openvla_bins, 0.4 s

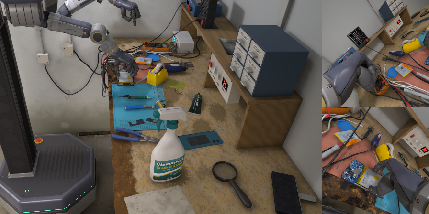R -167 -157 1418, -6 80 59, 99 -3 15, 47, tips 14 16 124, 24 77 125, 7 79 125, -10 43 55, -22 42 51. L -137 -434 1555, 32 84 43, -88 10 47, 0, tips 21 -44 81, 17 -48 125, 6 -44 75, -10 -40 66, -22 -38 60. Base. Camera 754, 8 -80 -59

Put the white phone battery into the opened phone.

128 129 129 128 128 128 87 128 128 128 128 128 128 128 128 128 128 128 128 128 128 128 128 128 128 128 128 128 0 128 128 128 128 128 128 128 128 128 128 128 128 128 128 128 128 128 128
